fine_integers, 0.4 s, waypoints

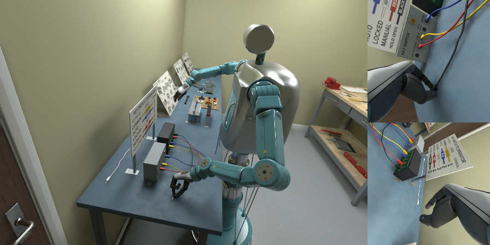R 452 -343 213, 40 -17 -90, 52 85 7, 10, tips 16 29 124, 15 65 125, 6 43 74. L 344 343 15, 23 36 -90, -91 41 -7, 1, tips 14 -34 124, 16 -56 125, 6 -44 67. Base. Camera 287 1014 770, 7 -88 -48, -99 -12 8
45178,-34313,21340,7462,25907,-714,1020,1552,2880,12426,1506,6466,12525,612,4333,7414,34445,34265,1519,-14925,22840,2454,107,1428,-3418,12378,1607,-5630,12485,623,-4419,6748,0,0,0

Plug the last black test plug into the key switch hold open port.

45185,-34310,21336,7462,25908,-716,1027,1594,2862,12426,1490,6435,12521,571,4355,7379,34499,34175,4631,-13250,23762,2055,0,1538,-3894,12265,1633,-5233,12348,621,-4414,6517,-5,0,0
